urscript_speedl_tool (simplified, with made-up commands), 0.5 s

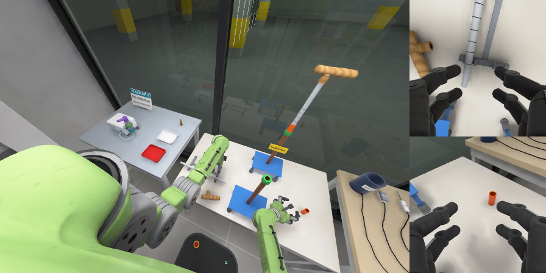R 453 806 199, 81 50 31, 36 0 -93, 51, tips 19 -34 147, 18 33 147, -18 34 147, -18 -34 147. L 82 817 451, 0 100 0, 26 0 97, 44, tips 18 30 146, 18 -31 147, -18 -30 146, -18 30 147. Base. Camera 1665, 0 75 66, 100 0 0

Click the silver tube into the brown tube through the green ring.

right: speedl(in_tool([0.000, 0.000, 0.000, 0.00, 0.00, 0.00]), a=5)
right: rq_move(150)
right: set_thumb([0.000, 0.000, 0.000])
right: set_index([0.000, 0.000, 0.000])
right: set_middle([0.000, 0.000, 0.000])
right: set_ring([0.000, 0.000, 0.000])
left: speedl(in_tool([0.080, -0.028, 0.117, 0.01, 0.00, 0.32]), a=5)
left: rq_move(166)
left: set_thumb([0.000, 0.000, 0.000])
left: set_index([0.000, 0.000, 0.000])
left: set_middle([0.000, 0.000, 0.000])
left: set_ring([0.000, 0.000, 0.000])
set_base([0.000, 0.000, 0.000])
